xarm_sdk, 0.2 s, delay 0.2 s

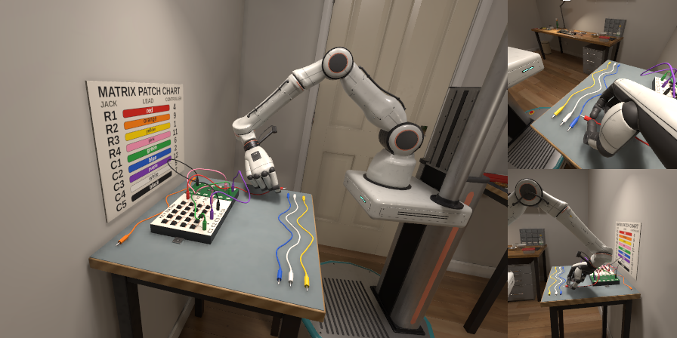R 484 27 27, -50 -4 -86, -8 100 0, 0, tips 25 52 154, 26 77 156, 9 64 88, -14 62 79, -32 59 72. Base. Camera 587 861 413, 0 -94 -34, -100 -3 9
arm.set_servo_cartesian([483.9, 27.5, 26.9, -179.9, -30.4, -175.3])
arm.set_gripper_position(0)
arm.move_thumb(24.7, 52.2, 153.7)
arm.move_index(26.3, 76.7, 156.0)
arm.move_middle(9.4, 64.0, 87.9)
arm.move_ring(-14.3, 61.6, 79.0)
arm.move_little(-31.8, 59.5, 71.8)
base.move(0.0, 0.0, 0.0)

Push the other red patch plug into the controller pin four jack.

arm.set_servo_cartesian([494.7, 31.1, 42.1, -180.0, -26.5, -174.2])
arm.set_gripper_position(4)
arm.move_thumb(26.1, 62.3, 149.1)
arm.move_index(27.8, 67.1, 150.8)
arm.move_middle(9.4, 64.1, 87.4)
arm.move_ring(-14.4, 62.1, 78.7)
arm.move_little(-30.6, 59.0, 71.2)
